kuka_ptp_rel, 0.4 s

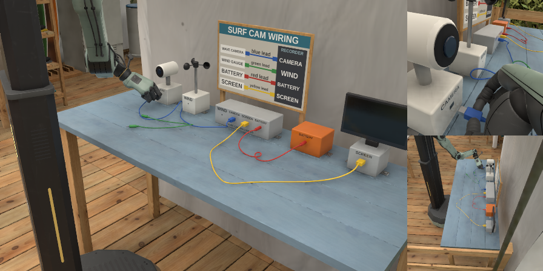R joints -69 26 55 -46 -93 148, 446 439 833, 47 18 -87, 40 -91 3, 4, tips 23 38 128, 25 69 131, 8 54 76, -14 52 68. Torso joints 747. Base. Camera -219 -1259 1491, 43 80 -42, 88 -48 0

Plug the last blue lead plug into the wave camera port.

PTP_REL {A1 0.26, A2 0.17, A3 -0.16, A4 0.04, A5 0.34, A6 -0.02}
GRIP(0.0)
SET_thumb({thumb_x -0.2, thumb_y -3.6, thumb_z 1.0})
SET_index({index_x -0.5, index_y 2.0, index_z 1.0})
